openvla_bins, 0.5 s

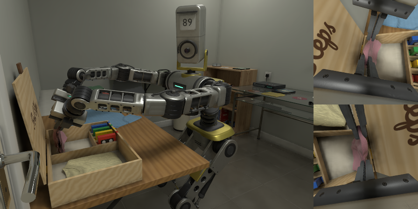R -405 66 845, -28 94 -22, -77 -35 -53, 3. L -367 83 770, -63 50 59, 77 36 52, 9. Base. Camera 423, 1 -96 -27

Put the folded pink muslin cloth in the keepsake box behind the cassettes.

125 134 128 128 128 129 8 125 134 129 128 128 130 10 128 128 128
